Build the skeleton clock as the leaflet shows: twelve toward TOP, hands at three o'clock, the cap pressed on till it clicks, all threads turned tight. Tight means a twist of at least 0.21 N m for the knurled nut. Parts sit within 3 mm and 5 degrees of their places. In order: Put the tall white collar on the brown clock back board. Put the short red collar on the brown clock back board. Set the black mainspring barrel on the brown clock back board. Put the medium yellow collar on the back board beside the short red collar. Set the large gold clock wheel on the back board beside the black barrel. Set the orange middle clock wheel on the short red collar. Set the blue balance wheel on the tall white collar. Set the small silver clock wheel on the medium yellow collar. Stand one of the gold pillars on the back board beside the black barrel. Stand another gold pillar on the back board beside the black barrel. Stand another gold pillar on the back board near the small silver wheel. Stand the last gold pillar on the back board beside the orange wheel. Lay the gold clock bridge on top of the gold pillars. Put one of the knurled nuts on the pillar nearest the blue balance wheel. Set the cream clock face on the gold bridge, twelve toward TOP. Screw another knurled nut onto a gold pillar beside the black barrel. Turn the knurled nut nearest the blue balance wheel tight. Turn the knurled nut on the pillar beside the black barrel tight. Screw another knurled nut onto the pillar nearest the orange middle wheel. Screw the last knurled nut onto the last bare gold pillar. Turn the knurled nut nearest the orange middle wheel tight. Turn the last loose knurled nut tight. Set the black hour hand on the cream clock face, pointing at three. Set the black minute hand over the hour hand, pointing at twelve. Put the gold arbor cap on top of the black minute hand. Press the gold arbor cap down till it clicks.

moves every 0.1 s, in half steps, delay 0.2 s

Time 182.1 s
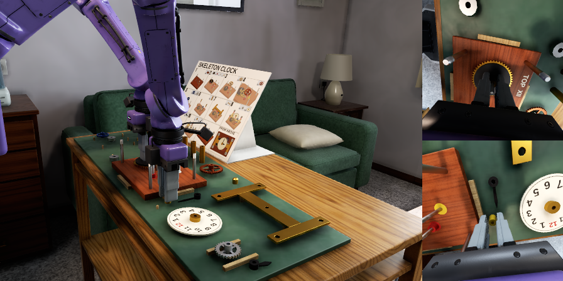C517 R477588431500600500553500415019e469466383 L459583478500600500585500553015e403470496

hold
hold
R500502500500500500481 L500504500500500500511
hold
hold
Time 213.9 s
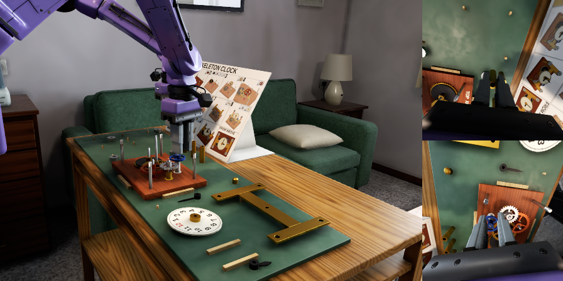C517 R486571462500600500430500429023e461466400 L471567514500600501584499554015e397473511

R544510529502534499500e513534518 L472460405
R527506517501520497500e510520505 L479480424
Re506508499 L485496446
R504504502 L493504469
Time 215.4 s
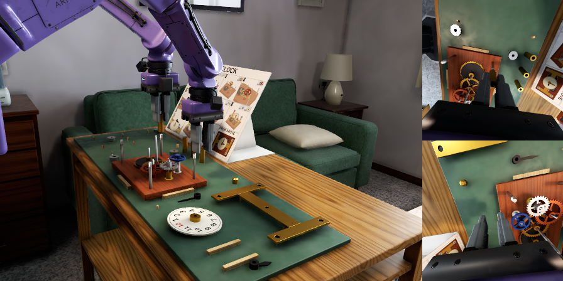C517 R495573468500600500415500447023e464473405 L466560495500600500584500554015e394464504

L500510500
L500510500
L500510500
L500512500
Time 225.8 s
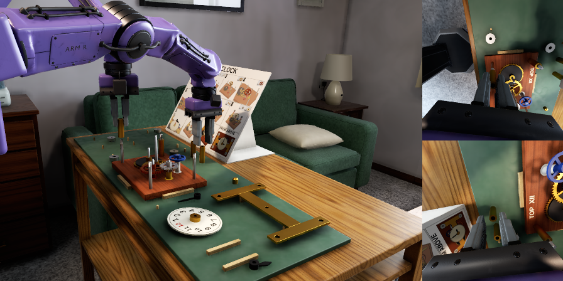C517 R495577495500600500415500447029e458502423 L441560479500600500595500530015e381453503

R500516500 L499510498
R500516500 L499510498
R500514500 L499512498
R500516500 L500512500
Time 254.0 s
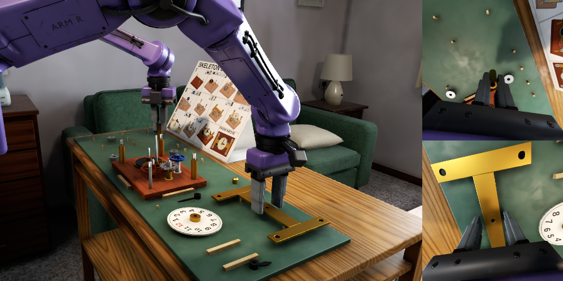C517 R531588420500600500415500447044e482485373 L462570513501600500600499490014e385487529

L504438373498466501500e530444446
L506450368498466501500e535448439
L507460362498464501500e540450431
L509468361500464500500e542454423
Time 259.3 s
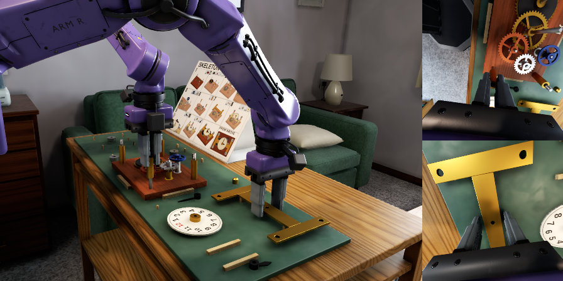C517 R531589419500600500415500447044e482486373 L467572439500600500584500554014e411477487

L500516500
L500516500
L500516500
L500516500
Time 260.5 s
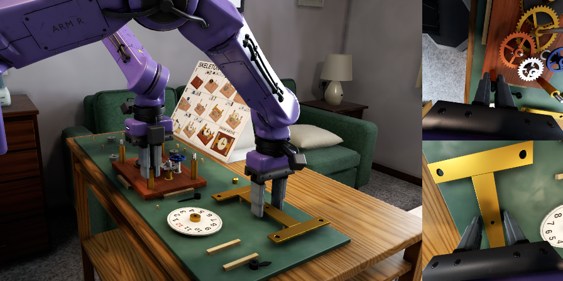C517 R531589419500600500415500447044e482486373 L467578439500600500584500554014e413480486

hold
R500502500500500500460 L500504500500500500526
R500502500500500500460
R500502500500500500463
hold
L499496503
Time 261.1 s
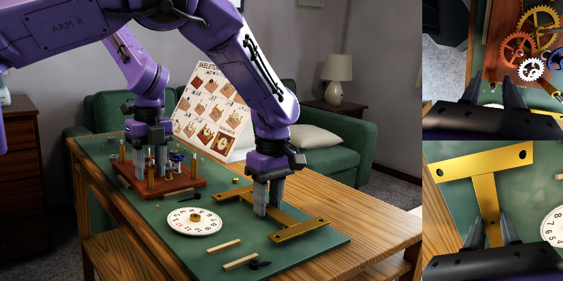C517 R531589419500600500415500447032e482486373 L467579439500600500584500554040e413481486

L498478508e491486515
R498496501 L498454520500498500500
R493478507 L496434540500496500500
R479456515 L495424564500492500500
R459432532 L489426589500490500500
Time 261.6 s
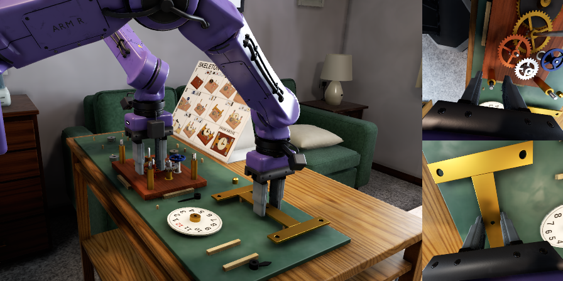C517 R531589419500600500415500447032e482485373 L467573442500600500584500555040e411477489

R435416547e465428505 L485436610500488500500e443460575
R418408562e458422512 L483460625500486500500e441474580
R408410568e453422515 L482484635500484500500e444488581
R401420575e454432521 L484508639500484500500
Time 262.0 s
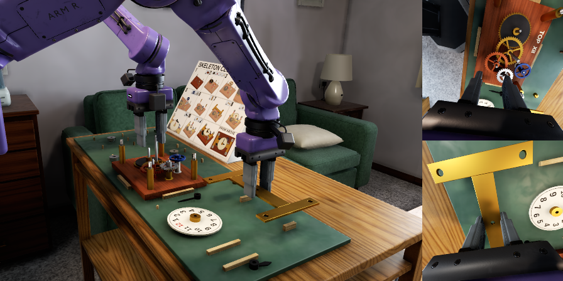C517 R522577426500600500415500447032e477475373 L465562458500600500580500560040e402471500

R393432578e453440527 L484522639501484502500
R386444582e455448534 L485532636501484502500
R382454584e456456539 L485534636501484502500
R380464588e457462545 L485534636500484500500
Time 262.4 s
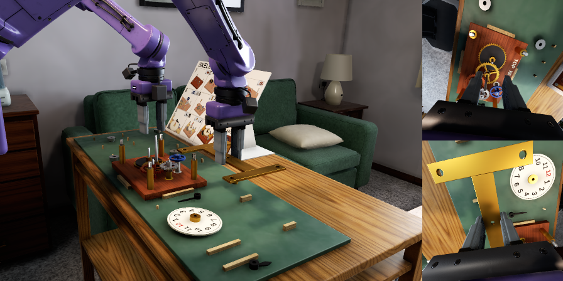C517 R506565438500600500415500447032e470465377 L462564480500600500574500567040e395472512

R378474589e457470552 L485534636502484499500
R378486589e458478558 L485534636502484499500
R382494587e459486563 L485534636502484499500
R388500581e462492561 L485534636500486500500
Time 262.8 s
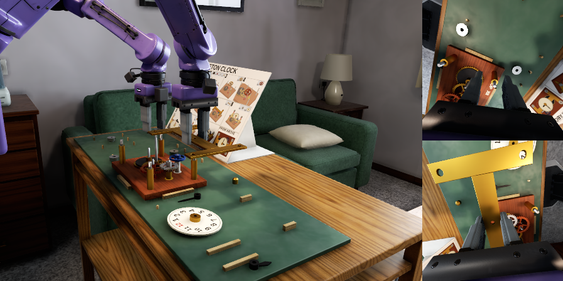C517 R486560452500600499415500447032e463460386 L460569502500600500568500573040e388476522

R401502572e465496554 L483536637500486500500
R424508556e473500545 L485534636500484500500
R448510537 L485536636503484501500
R472508519 L487534635503484501500
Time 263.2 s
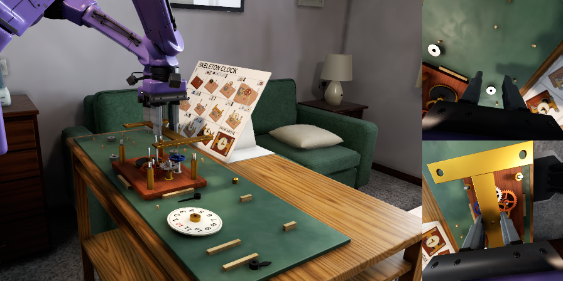C517 R470560465500600499415500447032e458460396 L457574525500600499562501579040e383482529

L485534633503484501500
L484534634502484499500
L485532633502484499500
L486532626502486499500
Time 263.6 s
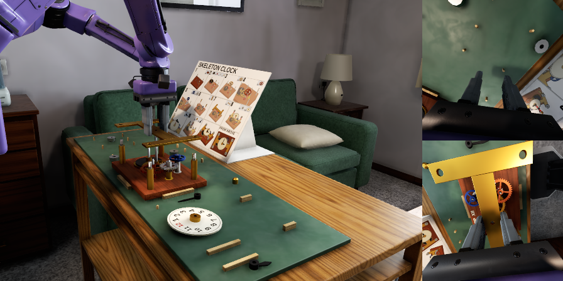C517 R466562467500600500415500447032e456460398 L455580547499600500554500584040e381489533

L488528611502488499500e508552509
L492522587502490499500
L495516561
L496508535
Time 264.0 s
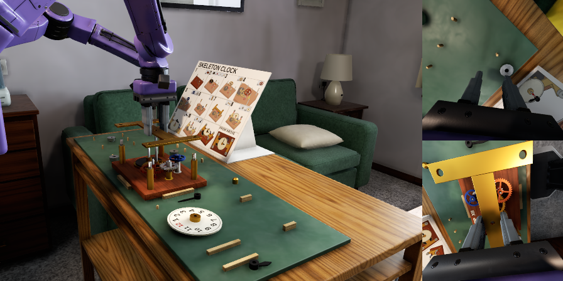C517 R466562467500600500415500447032e456460398 L453584564500600500548500587040e382496534

L498504515500498500500
hold
hold
hold
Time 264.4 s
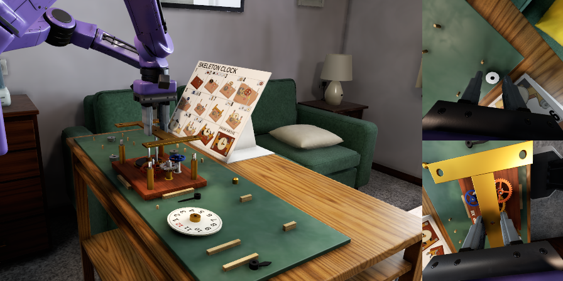C517 R466562467500600500415500447032e456461398 L452585571500600500546500589040e383501534

hold
hold
hold
L501500497
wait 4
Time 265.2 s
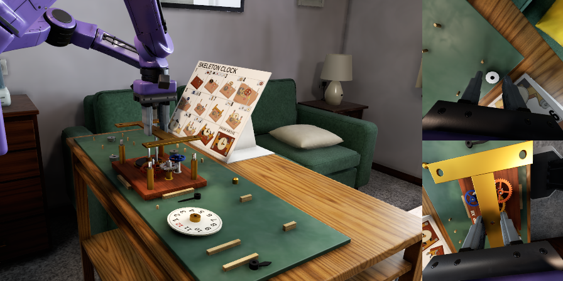C517 R466562467500600500415500447032e456461398 L452585570500600500546500589040e383500534

R499500498 L499506498
R499504498 L499510498500502500500
R499506498 L499514498
R499508498 L500516500
R499508498 L500516500
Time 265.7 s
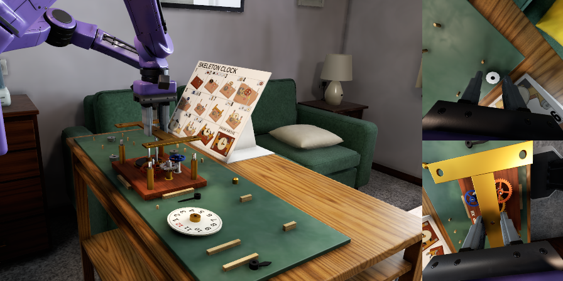C517 R466562467500600500415500447032e456461398 L452586570500600500547500589040e383501534

R499508498 L500518500
R499508498 L499516498
R499506498 L500516500
R500508500 L500512500
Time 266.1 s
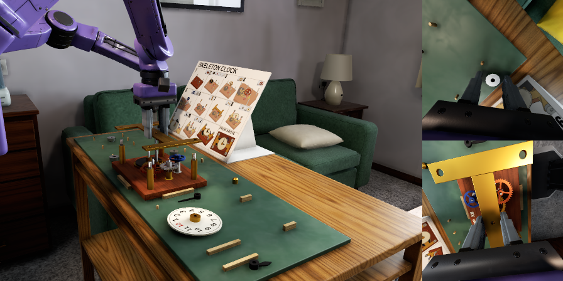C517 R466564467500600500415500447032e457461399 L453589570500600500547500588040e384502534

R500510500
R500512500
R499512498
R499512498
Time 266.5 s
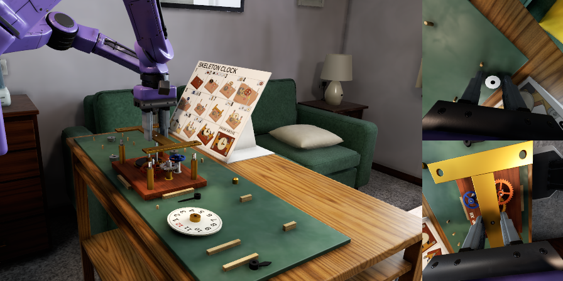C517 R466565467500600500415500447032e457462400 L453590570500600500547500588040e385503534

R499512498
R500514500
R500514500
R498514501
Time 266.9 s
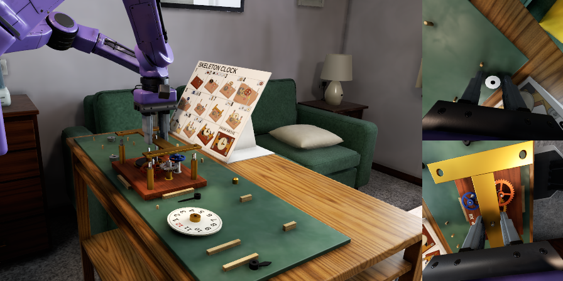C517 R466568467500600500415500447032e458463400 L453590570500600500547500588040e385503534

R498512501
R499512498
R499512498
R499512498
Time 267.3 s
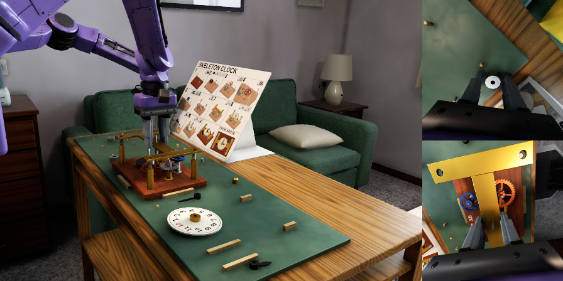C517 R466570467500600500415500447032e458464401 L453590570500600500547500588040e385503534

R499512498
R500512500
R500512500
R500510500502498499500
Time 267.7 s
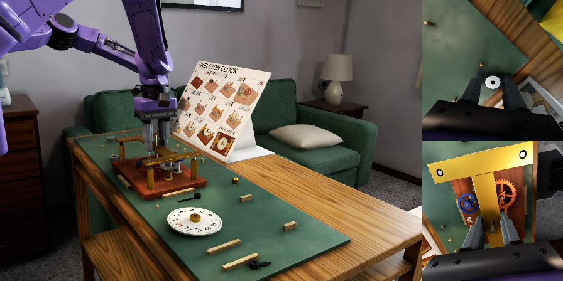C517 R466572467500600500415500447032e459465402 L453590570500600500547500588040e385503534

R498506501
hold
R496500498500502500500
R498500497
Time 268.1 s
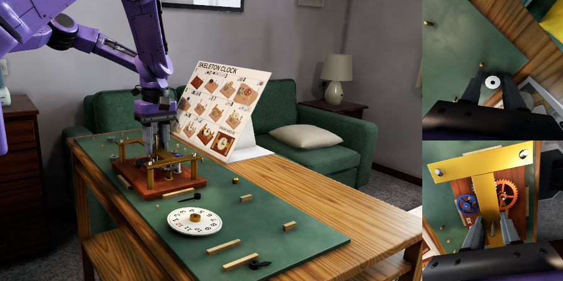C517 R466574467500600500416500446032e459466403 L453590570500600500547500588040e385503534

R501500497500500500500
R503500498
R503500501500500500500
R501500502
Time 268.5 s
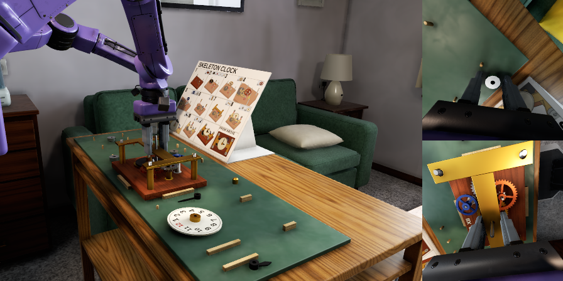C517 R466574467500600500416500446032e459466403 L453590570500600500547500588040e385503534

R498502501
R498506501
R497510499
hold
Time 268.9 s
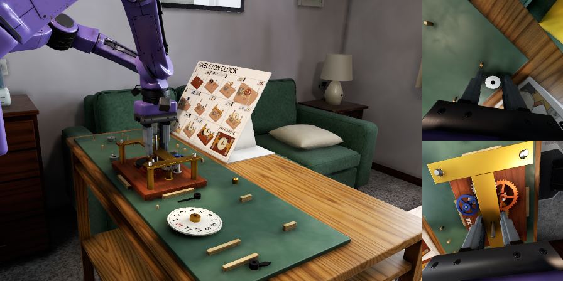C517 R466574467500600500415500447032e459466403 L453590570500600500547500588040e385503534

R499504498
R500498500
hold
R500498500
hold
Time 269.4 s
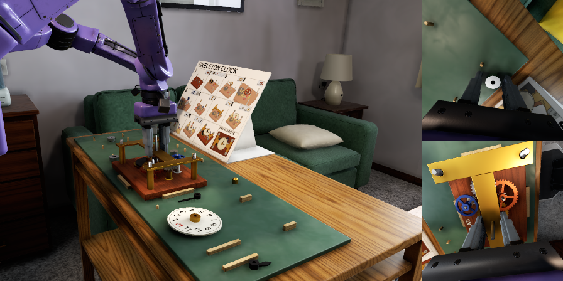C517 R466575467500600500415500447032e459467403 L453590570500600500547500588040e385503534

hold
hold
R499502498500500500510 L500502500500500500460
R499502498500500500508
hold
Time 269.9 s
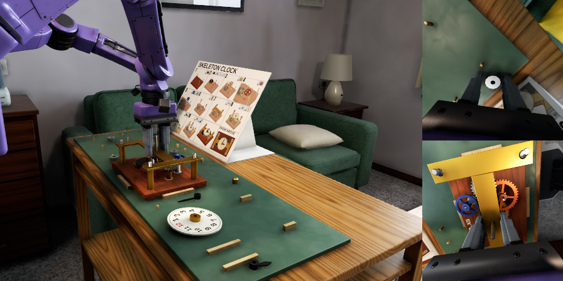C517 R466575467500600500415500447033e459467403 L453590570500600500547500588033e385503534

hold
R501494497500498500500 L502496492500498500500
R503478493500496500500 L505482478500494500500
R511466477500484500500 L515470456500488500500
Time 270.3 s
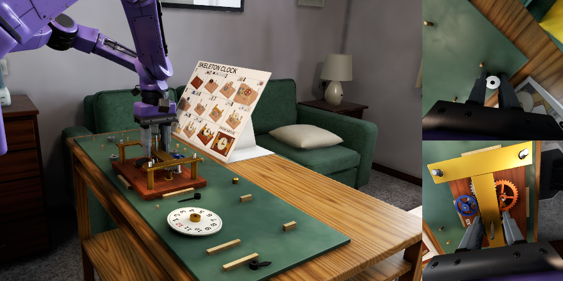C517 R466575467500600500415500447040e459467403 L453590570500600500547500588026e385503534

R524468448500464500500 L524466424500480500500
R539480415500444500500 L533468397500474500500
R552494393500430500500 L540472377500470500500
R556504381500422500500 L543474368500466500500e527444467
